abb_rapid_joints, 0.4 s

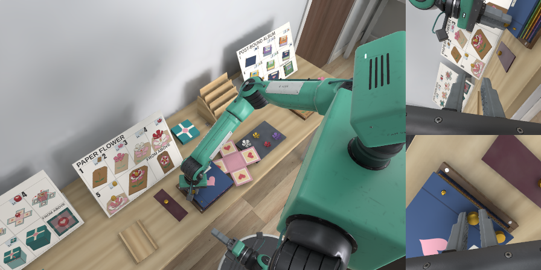R joints 56 18 -105 81 -122 64 -47, 488 -47 861, 0 -1 -100, 84 54 -1, 16. L joints -19 24 -57 93 68 57 41, 317 85 919, 99 -16 -3, -5 -15 -99, 23. Torso joints 911. Base. Camera 192 444 2068, 27 -52 -81, -88 -48 1
T_ROB_R: MoveAbsJ [55.8,17.8,-104.7,80.9,-122.4,63.6,-47.1], vmax, fine, tool0;
T_ROB_R: g_MoveTo 16.4;
T_ROB_L: MoveAbsJ [-18.8,24.4,-57.0,92.5,68.4,56.7,41.3], vmax, fine, tool0;
T_ROB_L: g_MoveTo 23.5;
Set_torso [910.8];
Set_base [0.0,0.0,0.0];

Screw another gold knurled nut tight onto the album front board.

T_ROB_R: MoveAbsJ [48.9,18.8,-94.6,81.0,-128.7,69.0,1.5], vmax, fine, tool0;
T_ROB_R: g_MoveTo 0.0;
Set_base [0.0,0.1,0.0];
